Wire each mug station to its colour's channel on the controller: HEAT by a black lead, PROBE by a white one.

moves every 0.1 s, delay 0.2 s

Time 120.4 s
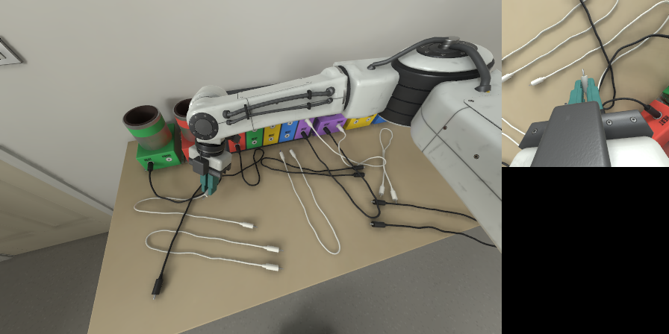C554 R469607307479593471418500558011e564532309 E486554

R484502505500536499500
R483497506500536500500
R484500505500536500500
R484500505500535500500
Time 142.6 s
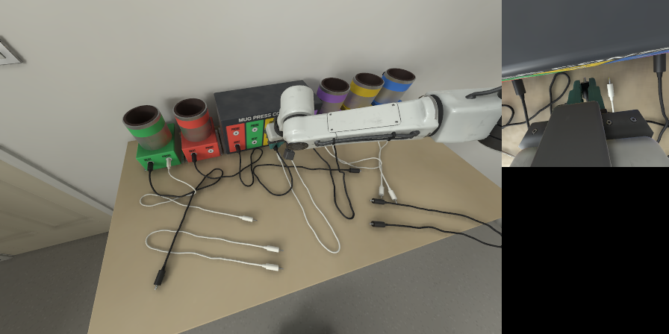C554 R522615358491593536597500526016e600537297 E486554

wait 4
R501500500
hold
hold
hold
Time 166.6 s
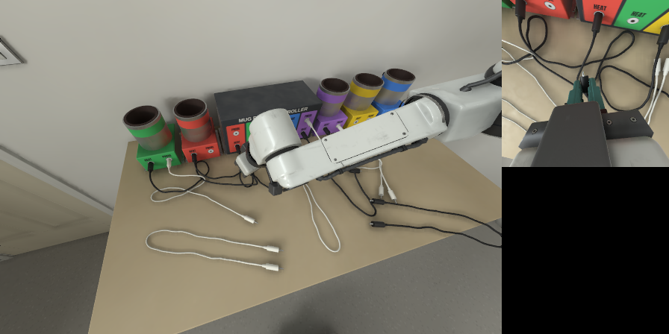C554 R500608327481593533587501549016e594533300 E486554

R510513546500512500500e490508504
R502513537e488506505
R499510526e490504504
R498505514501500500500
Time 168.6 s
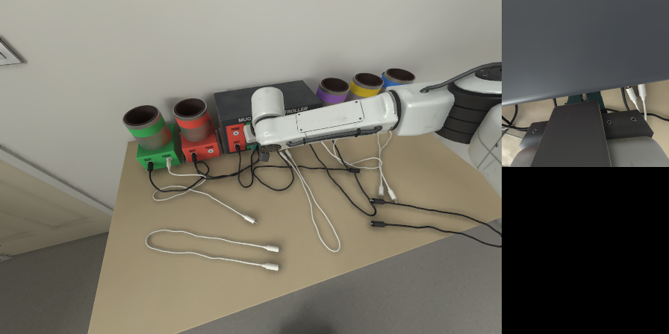C554 R505615356491593535597500525016e586537303 E486554

R497499511
hold
R498499510
R498499507
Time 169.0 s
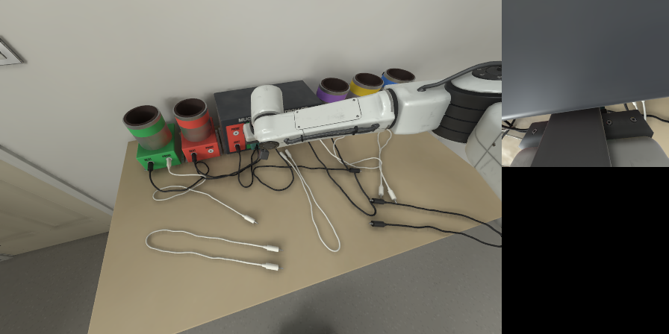C554 R505615356492594534597500525016e586537303 E486554

R499499505
R499499504
hold
hold
R500498502e501497500
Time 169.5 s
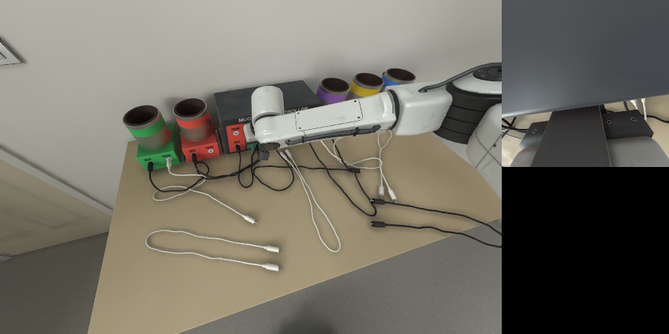C554 R505615356491593535597500525016e586538303 E486554

R500498499502500501511
hold
hold
hold
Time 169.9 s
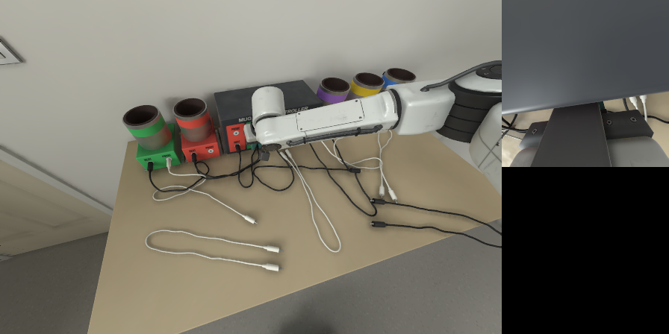C554 R505615356490593536597500525016e587537303 E486554

R501499499
hold
R501499499
R501491494
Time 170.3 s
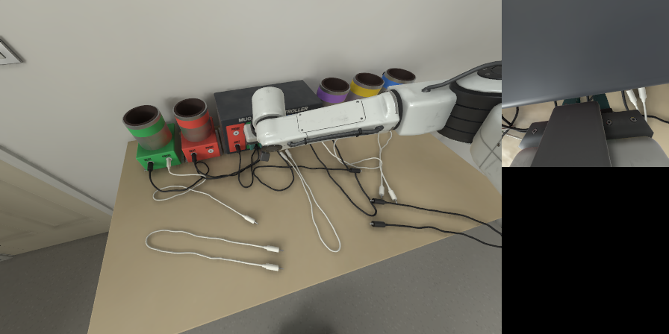C554 R505615356490593536597500525027e587537303 E486554

R502481487500499500500
R502475476500493500500
R501476468500485500496e519479493
R500485469500476499500e519481492
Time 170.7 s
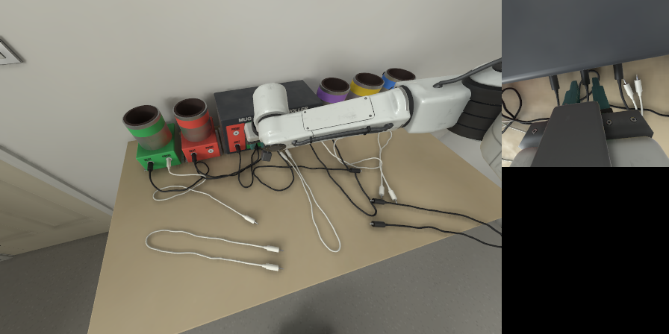C554 R506608350489593536596500529027e591533301 E486554

R498495474500469500500
R497500479500466500500e516489492
R498500482500465500500e512485493
R498500484500465500500e508482495
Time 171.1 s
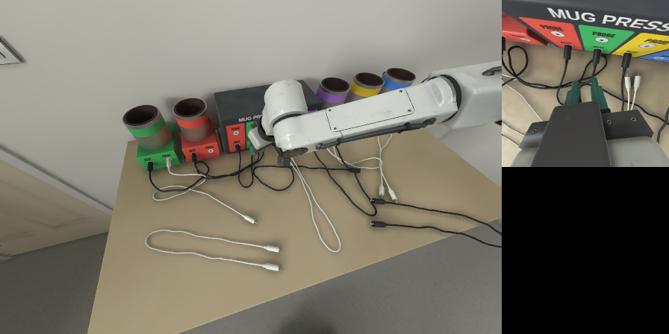C554 R505605339476592529576500564023e598527298 E486554

R498501485499466500500
R498499485499466500500
R498501485500465500500
R498499486500465501500
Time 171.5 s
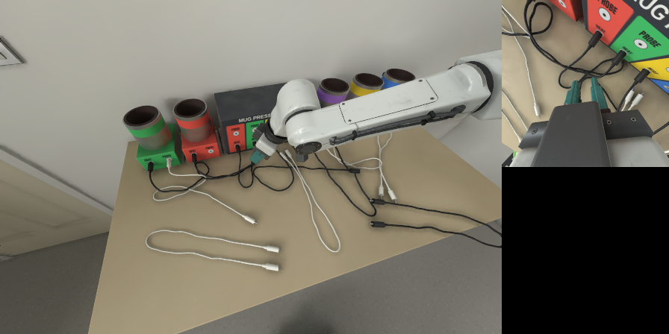C554 R504605333465593514537500593023e600520296 E486554

R498499486500465500500
R498500485500465500500
R498500485500465500500e491503505
R498500485500465500500e490507506
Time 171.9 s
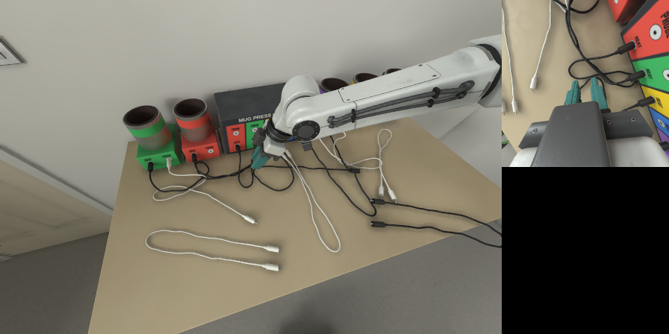C554 R503605327462592495487500599023e599518297 E486554

R498500486500465500500e490509506
R498500485500466500500e488512507
R498500485500466500500e485510508
R498500485500465500500e483507508
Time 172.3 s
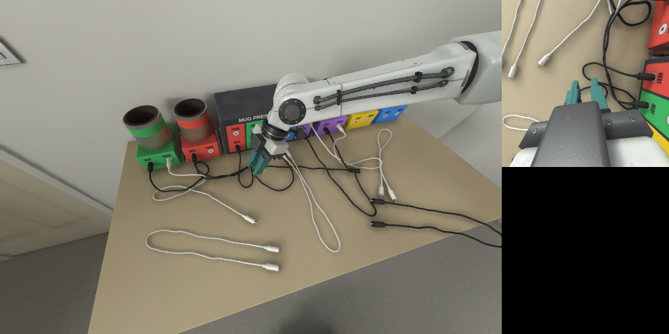C554 R502605321468592478442500581023e594522300 E486554

R498500486500465500500e480507509
R499500486500465500500e480505508
R499500486500466500500e479504508
R498501485499466500500e477504508
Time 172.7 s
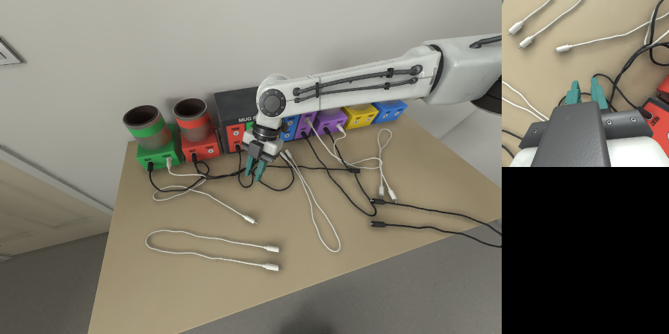C554 R502605315483592465410499543023e587524303 E486554

R498500485499466500500e476503508
R498500486500465500500e476502507
R498500486501465500500e477501506
R498500485500466500500e478500505
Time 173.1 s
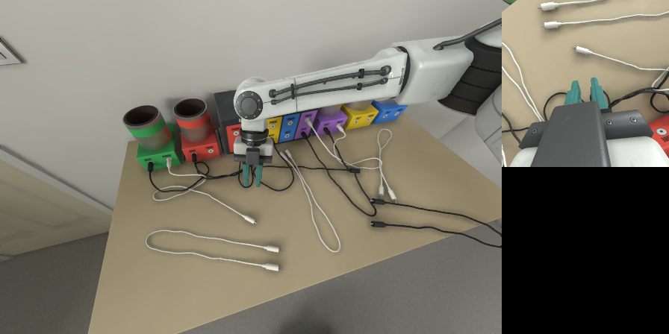C554 R501606309502592461400499495023e578526306 E486554

R498499485500466500500e479497504
R498500484500466499500e477498504
R498500482500466499500e479498503
R497501478500467500500e481498502
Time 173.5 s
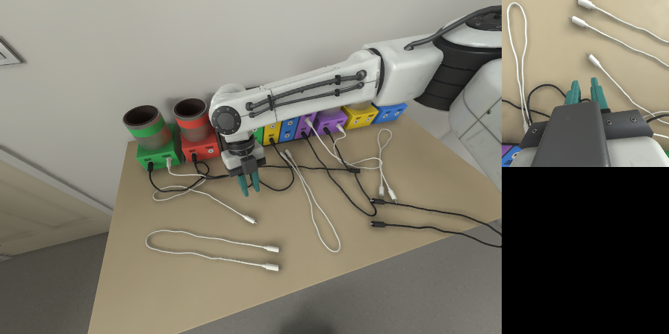C554 R500606302520592467415500447023e569525308 E486554

R497502475500470500500
R498506476500479500500
R498509482500488500500
R499508490499495500500
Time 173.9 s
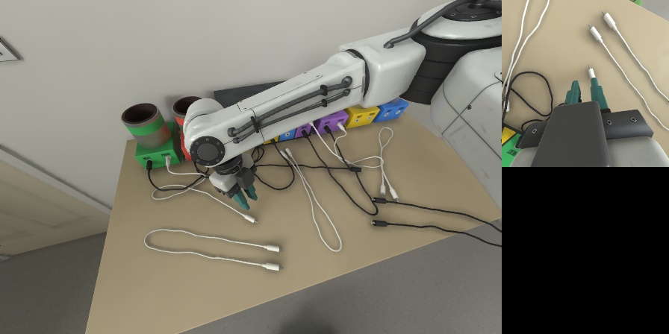C554 R499605293532592478444500417023e561524309 E486554

R499503496
hold
hold
R500510500501499500500
R501520500501497500500e496509501
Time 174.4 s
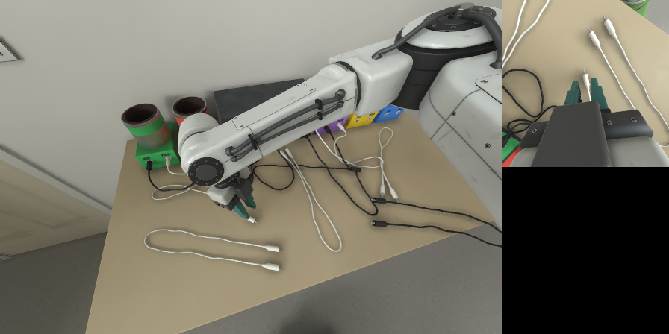C554 R498607290533592479447499415023e560525309 E486554

R501527499500496500500
R500526500500497500500
R500522500500498500500
R500515500
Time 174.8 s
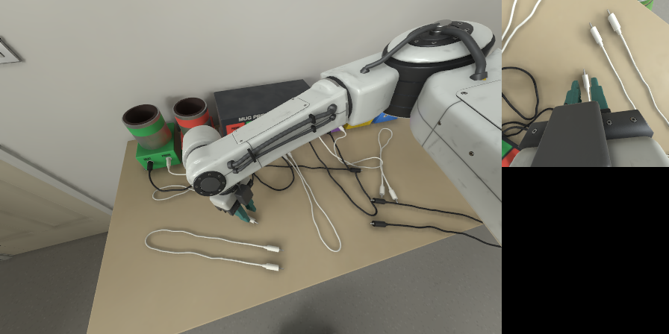C554 R498617290534592480451500413023e558532309 E486554

R500508500
hold
hold
R500499500500500500478
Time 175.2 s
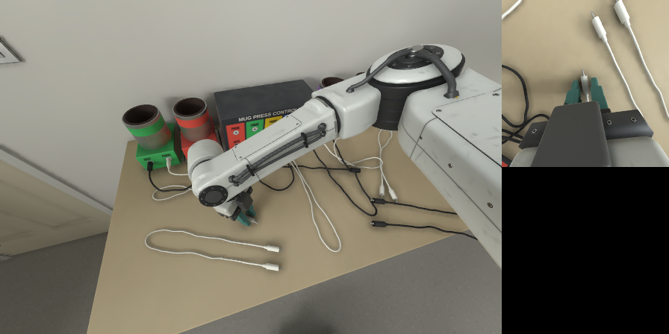C554 R498622290535592481452500412023e557535309 E486554

hold
hold
hold
hold
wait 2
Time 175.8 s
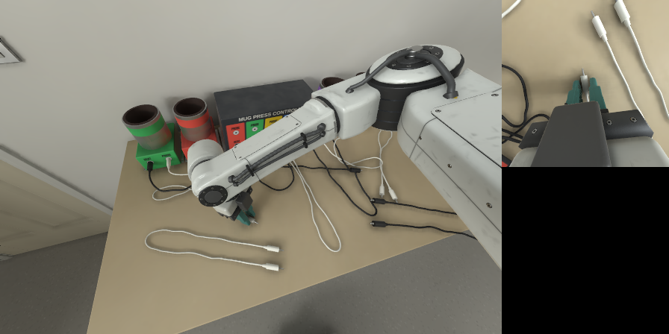C554 R498622291535592481452500412013e557535309 E486554

hold
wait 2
R501488500
R501475502500503500500e507481501
R501467506500513501500
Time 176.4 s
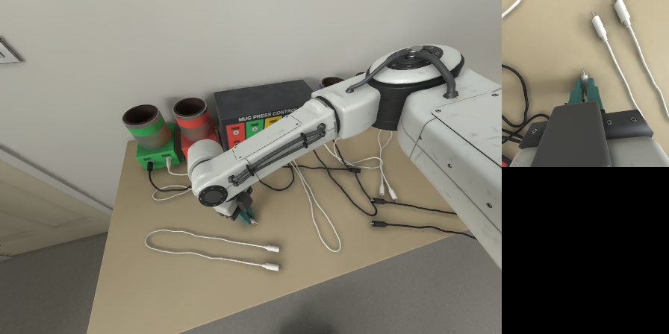C554 R499621290535592481452500412012e558534309 E486554

R502466509500524500500
R503470510500531500500
R502476510500534500500e524487497
R502482510500535500500e524487496
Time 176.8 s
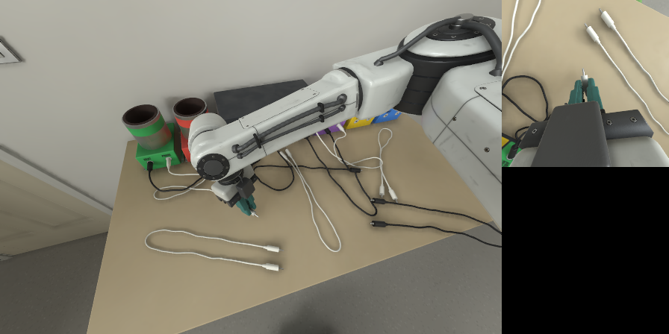C554 R499607294527592472429500430012e565526309 E486554

R503485510501535500500e525489495
R503488510501535500500e527495494
R503488511501535501500e527493493
R502490512500535501500e527493492
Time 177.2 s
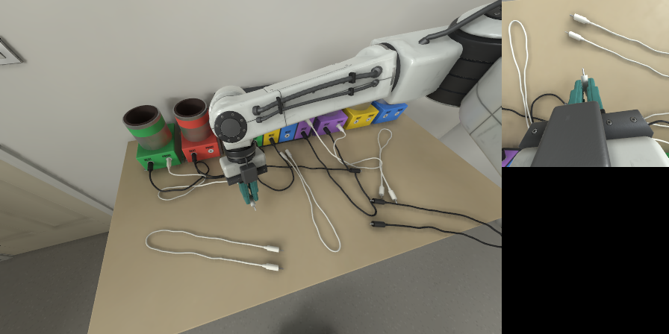C554 R500601298510593464404501474012e576523306 E486554

R503491512500535500500e526491491
R503492513500535500500e524492491
R503492514501535500500e524491490
R503494514501535500500e522491490
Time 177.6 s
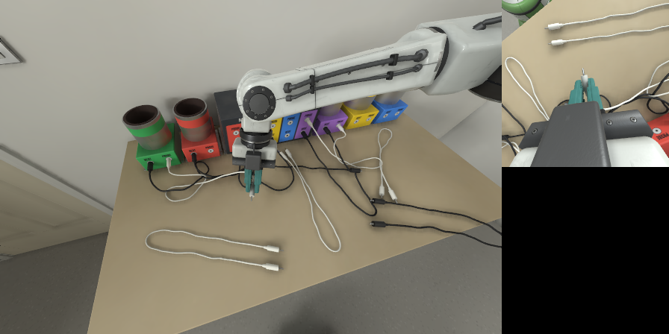C554 R501597303491593464403500524012e587519303 E486554

R504496515501535500500e522491489
R504496515500535500500e520489489
R504497515500535500500
R504498515500535499500
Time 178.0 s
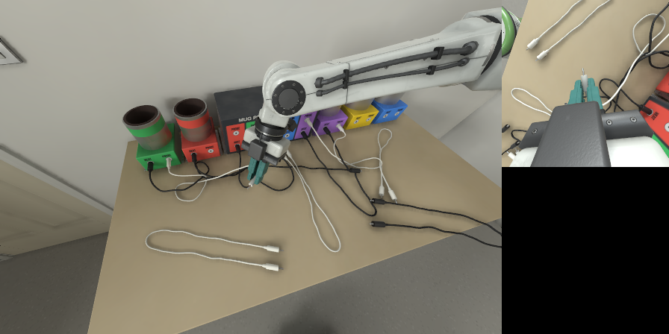C554 R503596309475593473427500568012e595515298 E486554

R504499516501535499500e512487491
R503500515501535500500e508485492
R503499515500535500500
R504499515500535500500
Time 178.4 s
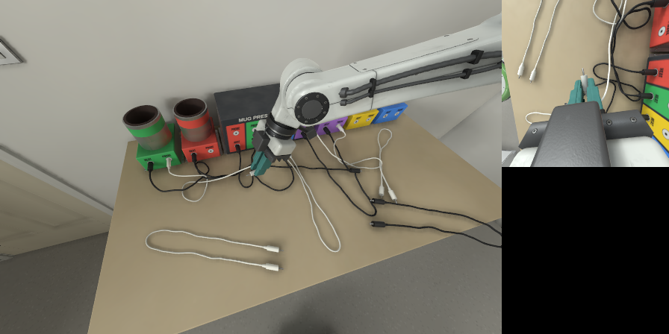C554 R504595316466593489469500595012e600510295 E486554

R504499516500536499500
R503499515500536499500
R504499515500536500500e499501500
R504499515500536500500e500503501
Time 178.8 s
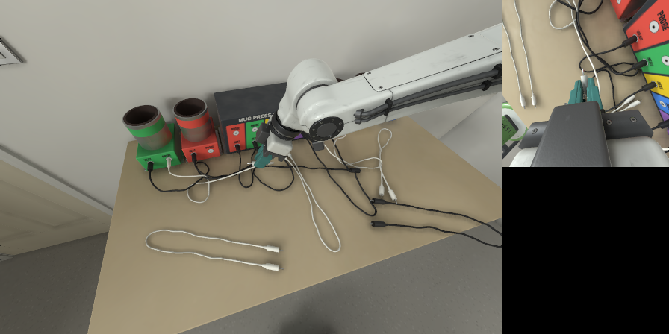C554 R506595322466594507520500598012e602507293 E486554

R504499516500536500500e498506503
R503498516499535500500
R504498517499535500500
R503498520500536499500
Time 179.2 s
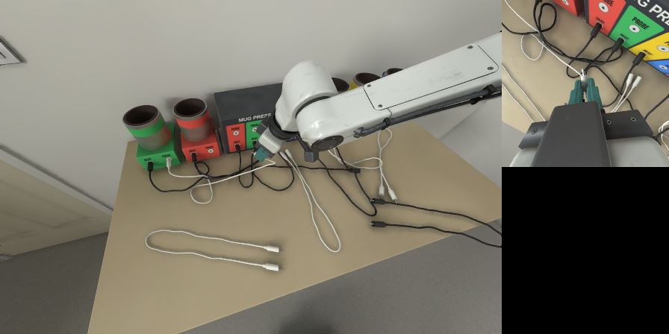C554 R508595329473594522565500576012e601510294 E486554

R502500524500535499500e482506511
R499504531500530500500e479507512
R497508536500523500500e476510513
R494510533500514500500e480511511
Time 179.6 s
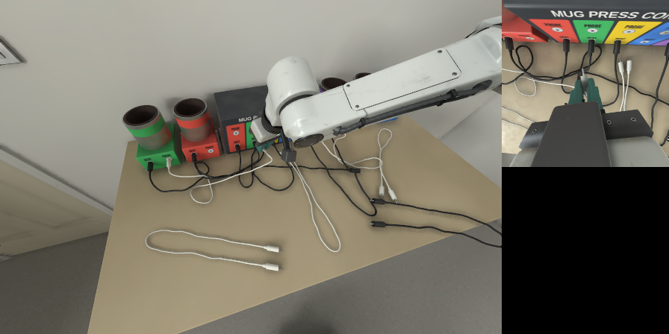C554 R509595339487594531593500537012e595513298 E486554

R494509525
R497506513
hold
R500499500
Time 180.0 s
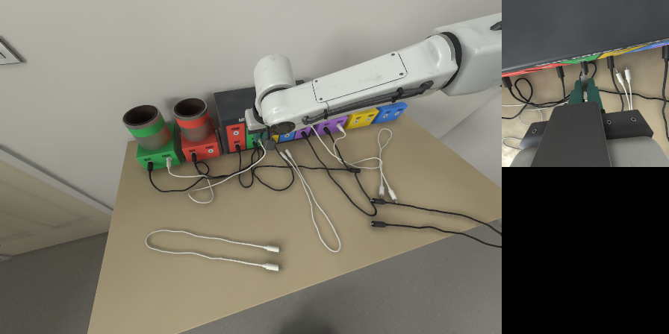C554 R507599350492594532597500525012e588517302 E486554

hold
hold
R499500503
R498500505
R498500506
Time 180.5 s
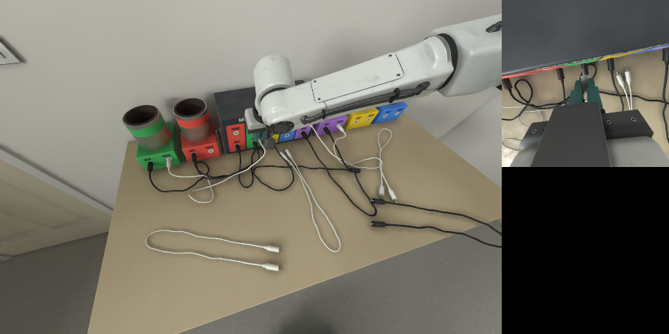C554 R507599350491594533597500525012e588517302 E486554

R499499505
R499499505
R499500505
R498500507
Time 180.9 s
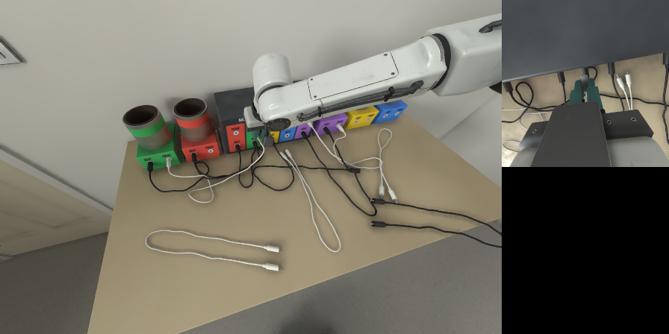C554 R506599353491594532597500525012e587518302 E486554

R498500509
R497499510
R497499511
R497499513
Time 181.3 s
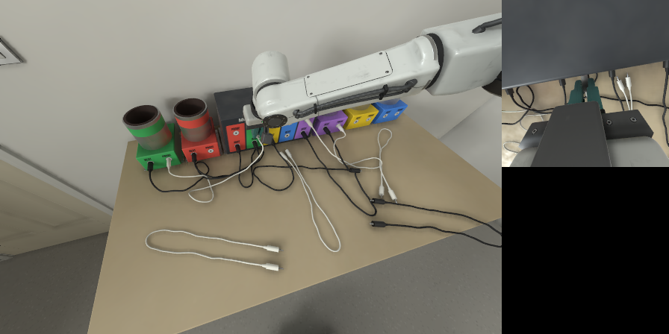C554 R505599355492595531597500525012e586518303 E486554

R497499514
R497498512
Re496497501
hold
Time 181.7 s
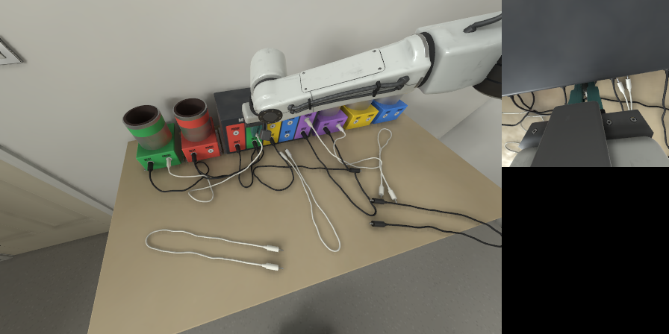C554 R505599357492595530597500525012e584519304 E486554

R498498509
R499498506
R499498503
hold
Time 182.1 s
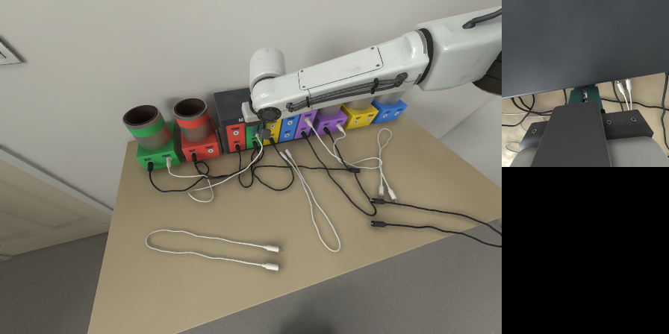C554 R505599357492595530597500525012e584517304 E486554

R499498503
hold
hold
R500498501
R500498499502500500511
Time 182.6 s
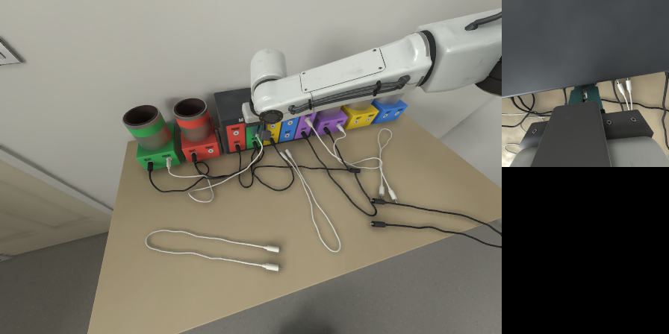C554 R505599357492595531597500525012e584518304 E486554

hold
hold
hold
hold
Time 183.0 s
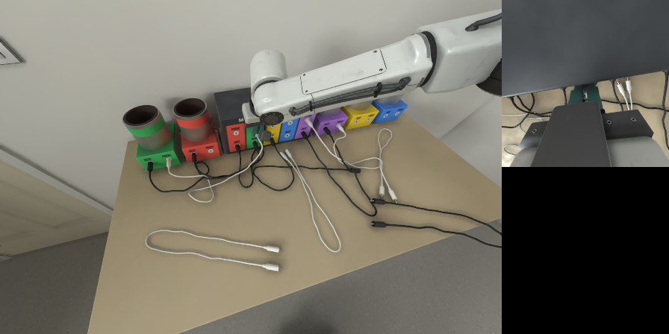C554 R505599357492594532597500525012e584518303 E486554

hold
R501498499
R504490494
R509481488
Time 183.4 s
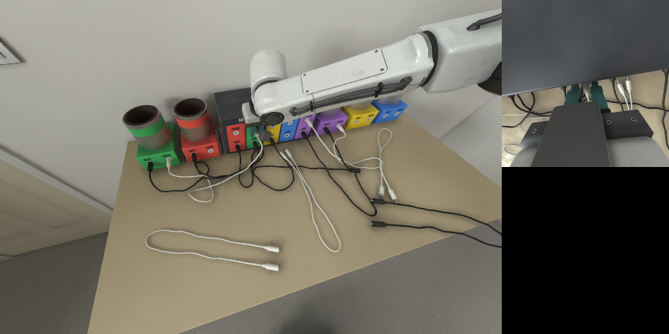C554 R505598356492594533597500525023e585517303 E486554

R524479483500503500500
R539484481500508500504e534483482
R549495483500518500500e535490481
R550505487500526500500e528496484
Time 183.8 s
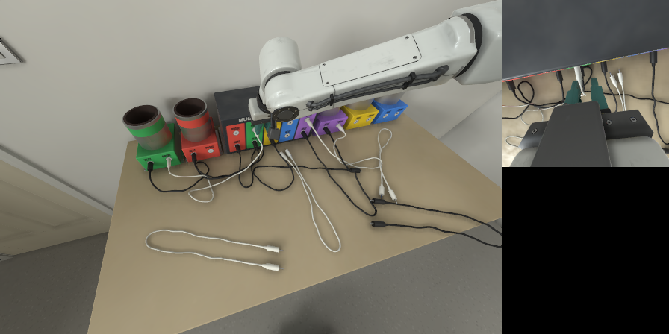C554 R514591350493594533598500520023e594512298 E486554

R546510490500531500500
R542509492501534500500
R540508492501535500500e512504493
R540508492501534500500e511503493
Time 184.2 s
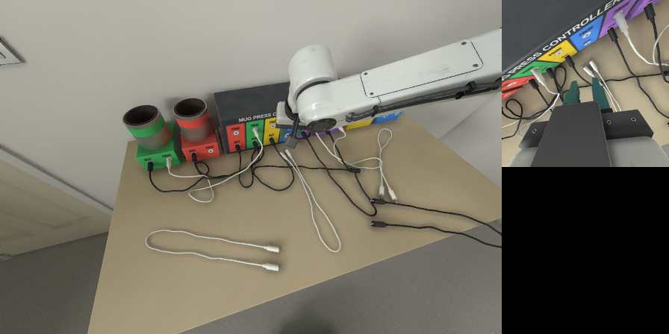C554 R534594345507594534598500478027e604512293 E486554

R540507492500534499500e511503493
R539508491500534499500e510506494
R539508492501534499500e511505493
R539508492501534499500e511506493
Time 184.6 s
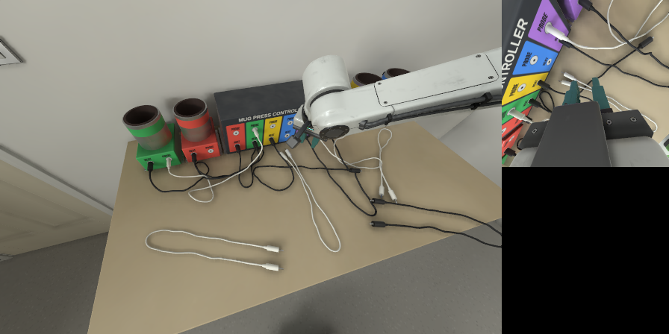C554 R550597341523594527576500434027e609514289 E486554

R540509492500534499500e510506493
R539508491500534499500e511506492
R541508491500534499500e513507490
R542508491500532499500e516506487
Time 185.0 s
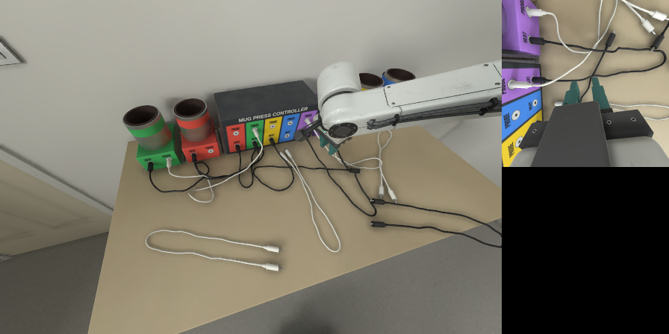C554 R567601338534593513535500406027e614516286 E486554

R545510491500528499500e518505484
R545512490500522500500e519506482
R536513492500513500500e515506485
R524513495
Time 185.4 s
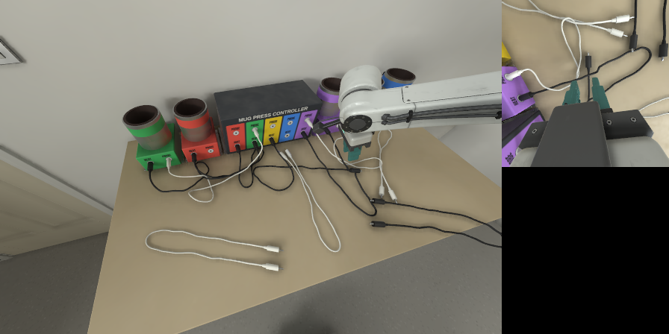C554 R585605334537593498495500400027e621519280 E486554

R511509498500501499500
hold
hold
hold
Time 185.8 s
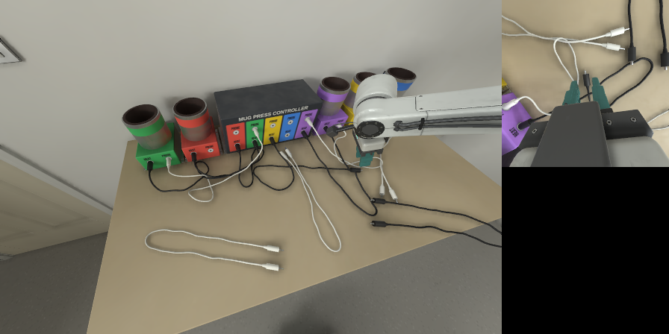C554 R591609333538593496490500400027e623520277 E486554

R500509500500500500495
R501520499
R501527499500501500500
R500526500
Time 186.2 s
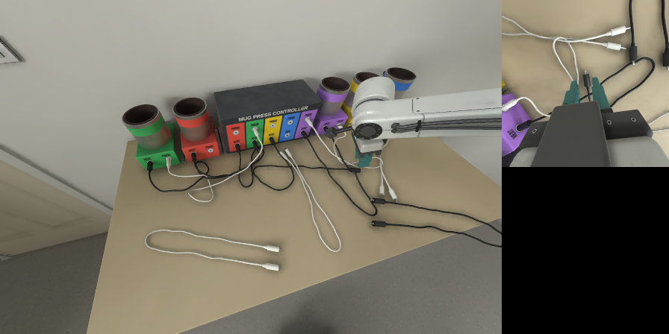C554 R592614332538593496490499401027e623523277 E486554

R500521500
R500515500e498509502
R500508500e498502502
hold
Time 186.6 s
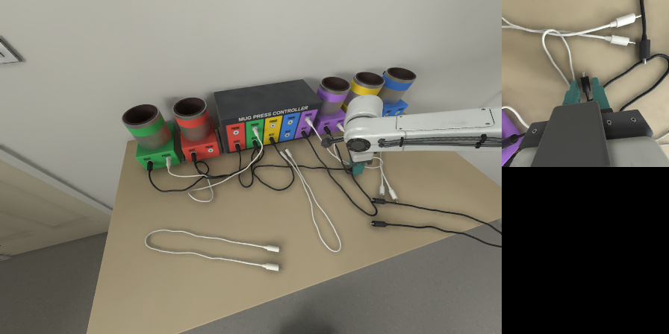C554 R592622333538593495489500401025e622529279 E486554

hold
R500500500501500500478
hold
hold
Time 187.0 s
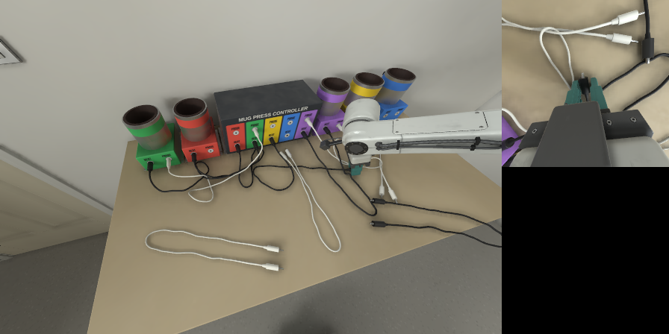C554 R592623333538593496489500401017e622530279 E486554

hold
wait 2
R501488501
R503476504500498500500
R509469512500488500500
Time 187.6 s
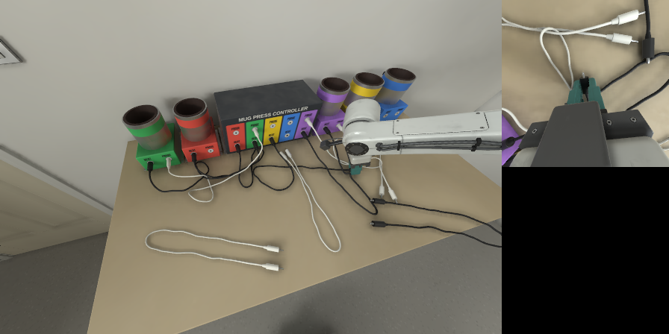C554 R592622332538593496489500401016e623529278 E486554

R513471519499476500500e506476492
R516478522500469500500e507479490
R516487522500466500500e509485487
R515494520500464500500e510490485
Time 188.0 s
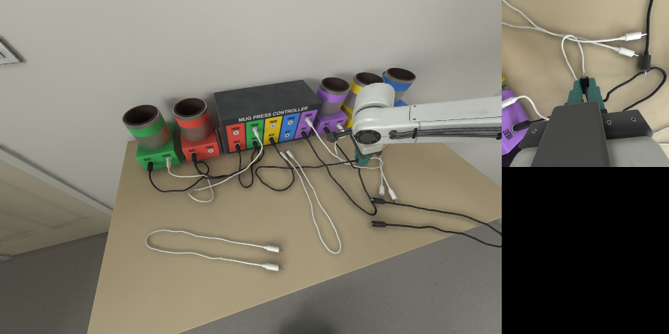C554 R596611338537593504512500401016e625521275 E486554

R515495521500464500500e510491485
R514496521500464500500e510495486
R515498521500464500500e509495487
R515499520500464500500e508497488
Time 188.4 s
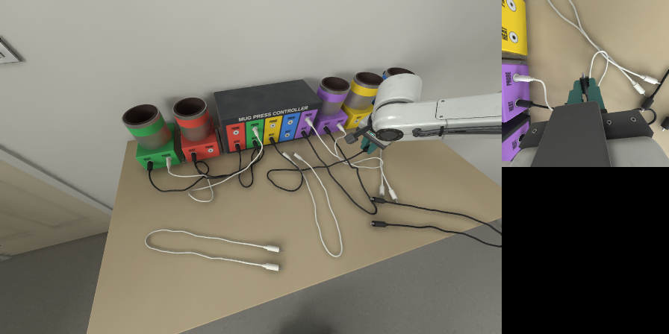C554 R602608347530593522559500419016e629516270 E486554

R515499520500464500500e506496490
R514501520500464501500e504497493
R513502521500464500500e501496497
R512503522500465500500
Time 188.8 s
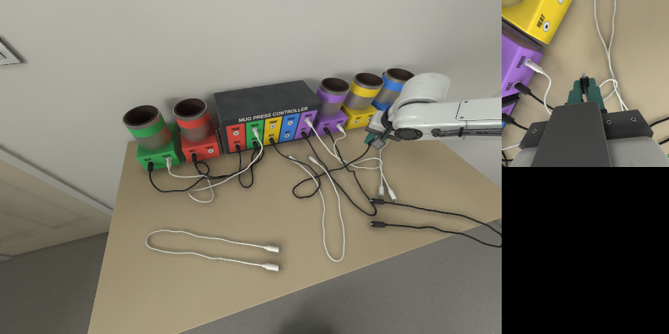C554 R608608356515593534591500459016e631515265 E486554

R510503523500467500500
R507507529500471500500
R504511537501475499500
R500513536500484499500
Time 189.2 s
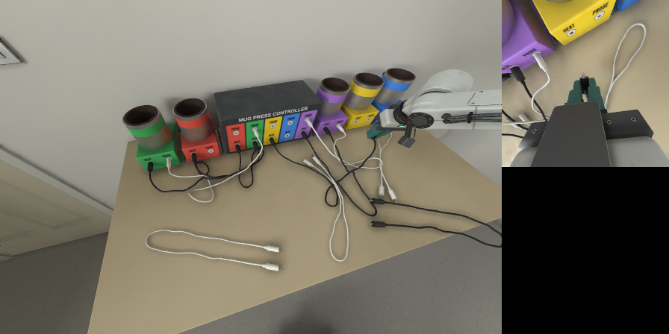C554 R613610365497593537600500506016e629518269 E486554

R497511528500493499500e482520522
R497506516e488510515
Re495501505
R501500500
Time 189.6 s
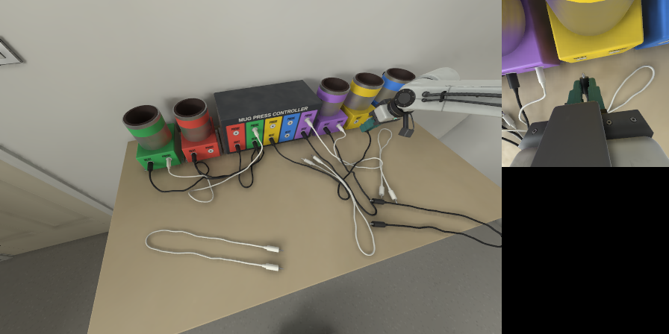C554 R613614378490593536597500525016e623527278 E486554

hold
hold
hold
R499499503
